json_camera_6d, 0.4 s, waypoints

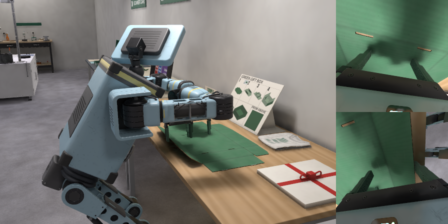R 56 124 1598, 5 96 29, -95 13 -28, 110. L 167 116 1739, 8 99 7, 94 -10 32, 110. Base. Camera 1404, -1 -96 -27
{"right": {"position": [0.056, 0.124, 1.598], "rotation": [0.309, 0.258, -0.916, -0.950, 0.134, -0.283], "gripper": 0.110}, "left": {"position": [0.167, 0.116, 1.739], "rotation": [-0.326, -0.041, 0.944, 0.942, -0.103, 0.321], "gripper": 0.110}, "base": [0.000, 0.000, 0.000]}

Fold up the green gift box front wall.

{"right": {"position": [0.076, 0.101, 1.597], "rotation": [0.307, 0.263, -0.914, -0.950, 0.135, -0.281], "gripper": 0.110}, "left": {"position": [0.165, 0.133, 1.744], "rotation": [-0.323, -0.041, 0.946, 0.944, -0.091, 0.318], "gripper": 0.110}, "base": [0.001, 0.000, 0.001]}
